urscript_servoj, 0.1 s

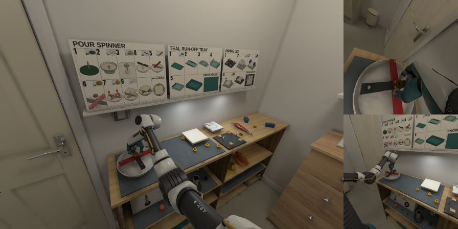R joints 55 11 67 40 -98 -50, 634 -236 104, 0 0 -100, 56 83 0, 20, tips 15 23 124, 15 71 126, 6 44 74, -10 40 66, -21 39 60. Torso joints 345. Base. Head -38 24. Camera 86 -60 618, 71 -56 -44, -61 -79 2
servoj([0.9649, 0.1953, 1.1610, 0.6909, -1.7138, -0.8746])
rq_move(203)
set_thumb([0.015, 0.023, 0.124])
set_index([0.015, 0.071, 0.126])
set_middle([0.006, 0.044, 0.074])
set_ring([-0.010, 0.040, 0.066])
set_little([-0.021, 0.039, 0.060])
set_torso([0.345])
set_base([0.000, 0.000, 0.0000])
set_head([-0.6552, 0.4193])

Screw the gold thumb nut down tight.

servoj([0.9637, 0.1962, 1.1617, 0.6916, -1.7150, -0.8745])
rq_move(214)
set_thumb([0.015, 0.027, 0.124])
set_index([0.015, 0.064, 0.125])
set_ring([-0.010, 0.041, 0.066])
set_little([-0.021, 0.039, 0.059])
set_base([0.000, 0.000, 0.0001])
